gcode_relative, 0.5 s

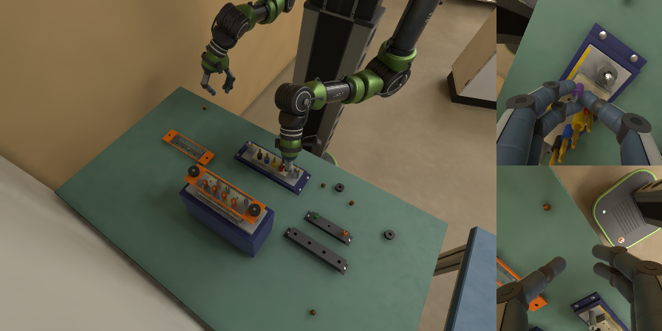R 297 -242 127, 0 0 -100, -86 51 0, 30, tips 0 -24 146, 12 23 147, -12 23 147. L 391 100 66, -15 -1 -99, 87 47 -14, 0, tips 0 9 145, 12 -12 147, -12 -3 145. Base. Camera 825 255 763, -43 -31 -85, -56 83 -2

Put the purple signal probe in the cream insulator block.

T1 G91 G1 X0.0 Y0.0 Z0.0 A0.0 B0.0 C0.0 S30.3
T2 G91 G1 X-0.2 Y0.5 Z-4.1
T2 M100 (thumb) 0.0 1.1 1.1
T2 M100 (index) 0.0 -0.9 0.0
